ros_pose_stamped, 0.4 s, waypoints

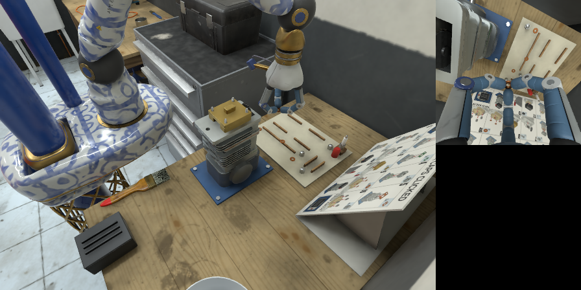R 403 -340 201, 0 0 -100, 99 -15 0, 11, tips 0 -13 132, 11 7 133, -12 7 132. Base. Camera -11 -678 622, 36 58 -73, 82 -57 -4
pose: {position: {x: 0.4031, y: -0.3398, z: 0.2007}, orientation: {x: 0.758, y: 0.652, z: 0.000, w: 0.002}}
gripper: {position: 0.0109}
thumb: {thumb_x: 0.0000, thumb_y: -0.0134, thumb_z: 0.1323}
index: {index_x: 0.0115, index_y: 0.0068, index_z: 0.1326}
middle: {middle_x: -0.0118, middle_y: 0.0065, middle_z: 0.1322}
base: {forward: 0.0000, left: 0.0000, turn_left: 0.000}

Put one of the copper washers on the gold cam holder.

pose: {position: {x: 0.3259, y: -0.3133, z: 0.2758}, orientation: {x: 0.834, y: 0.552, z: 0.000, w: -0.002}}
gripper: {position: 0.0000}
thumb: {thumb_x: 0.0000, thumb_y: -0.0102, thumb_z: 0.1301}
index: {index_x: 0.0077, index_y: 0.0044, index_z: 0.1302}
middle: {middle_x: -0.0077, middle_y: 0.0046, middle_z: 0.1293}
base: {forward: 0.0001, left: 0.0000, turn_left: 0.000}
